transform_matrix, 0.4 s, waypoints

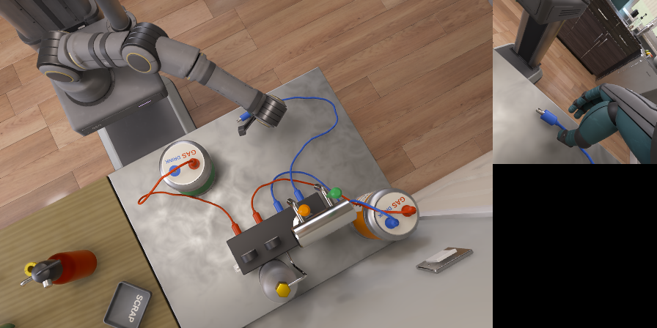R 344 382 81, 14 -1 -99, -99 4 -14, 31, tips 13 18 105, 18 61 105, 3 61 105. Base. Camera 643 215 1146, -15 8 -99, 46 89 0
matrix: -0.038 -0.990 0.137 0.344 -0.999 0.037 -0.008 0.382 0.003 -0.137 -0.991 0.081; gripper: 0.031; thumb: 0.013 0.018 0.105; index: 0.018 0.061 0.105; middle: 0.003 0.061 0.105
base: 0.000 0.000 0.000

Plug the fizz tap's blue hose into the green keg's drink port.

matrix: 0.115 -0.991 0.070 0.331 -0.989 -0.120 -0.080 0.380 0.088 -0.060 -0.994 0.048; thumb: 0.013 0.017 0.105; index: 0.018 0.060 0.105
